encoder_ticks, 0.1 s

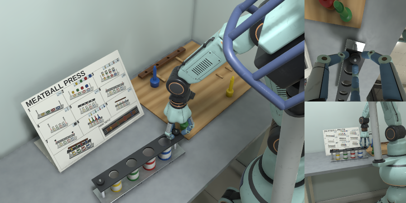R joints -11 6 130 -3 34 -134, 322 68 116, 0 0 -100, -84 54 0, 36, tips 0 -26 146, 22 13 146, -23 13 146. Torso joints 239. Base. Camera -61 787 1128, 39 -57 -73, -83 -56 0
1920,2118,3532,2015,2437,525,36,0,-26,146,22,13,146,-23,13,146,239,0,0,2048

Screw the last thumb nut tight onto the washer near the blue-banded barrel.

1921,2118,3532,2015,2437,528,32,0,-23,146,19,11,146,-19,11,146,239,0,0,2048
